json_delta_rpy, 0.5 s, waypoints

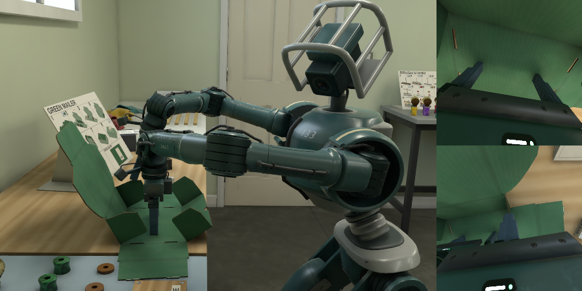R 558 -109 99, 36 2 -93, 5 -100 0, 0. L 500 16 15, 1 0 -100, 1 -100 0, 107. Base. Camera 462 1113 481, -11 -97 -23, -99 11 2

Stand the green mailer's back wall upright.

{"right": {"position": {"x": -22.4, "y": -2.2, "z": -25.3}, "rotation": {"roll": -0.1, "pitch": 0.9, "yaw": 0.1}}, "left": {"position": {"x": 0.0, "y": 0.5, "z": -13.0}, "rotation": {"roll": -0.1, "pitch": 0.6, "yaw": 0.1}}, "base": {"forward": 0.1, "left": 0.0, "turn_left": 0.0}}
